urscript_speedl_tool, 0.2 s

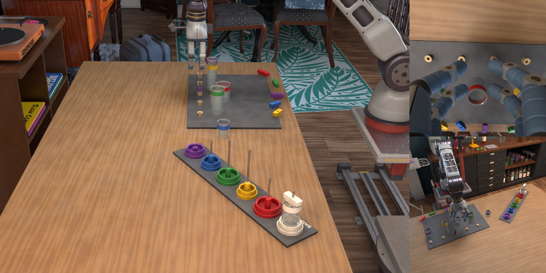R -23 627 1653, -1 100 0, -7 0 100, 26, tips 18 -21 147, 18 21 147, -18 21 147, -18 -22 146. Base. Camera 772, 1 48 88, 100 -1 0

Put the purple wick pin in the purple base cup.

speedl(in_tool([-0.001, 0.156, 0.103, 0.00, 0.00, 0.00]), a=5)
rq_move(202)
set_thumb([0.000, 0.000, 0.000])
set_index([0.000, 0.000, 0.000])
set_middle([0.000, 0.000, 0.000])
set_ring([0.000, 0.000, 0.000])
set_base([0.000, 0.000, 0.00])
